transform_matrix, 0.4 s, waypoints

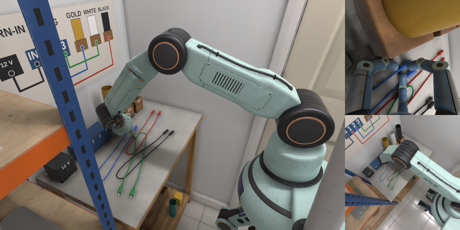R 605 -76 10, 19 -61 -77, -72 -62 31, 20, tips 0 -18 132, 16 10 132, -15 10 132. Base. Camera 92 530 627, 35 -74 -57, -91 -42 0
matrix: 0.671 -0.717 0.189 0.605 -0.494 -0.622 -0.608 -0.076 0.553 0.315 -0.772 0.010; gripper: 0.020; thumb: 0.000 -0.018 0.132; index: 0.016 0.010 0.132; middle: -0.015 0.010 0.132
base: 0.000 0.000 0.000

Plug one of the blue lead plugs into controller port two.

matrix: 0.672 -0.716 0.190 0.605 -0.493 -0.623 -0.607 -0.076 0.553 0.315 -0.772 0.006; gripper: 0.012; thumb: 0.000 -0.013 0.132; index: 0.012 0.007 0.132; middle: -0.013 0.007 0.133
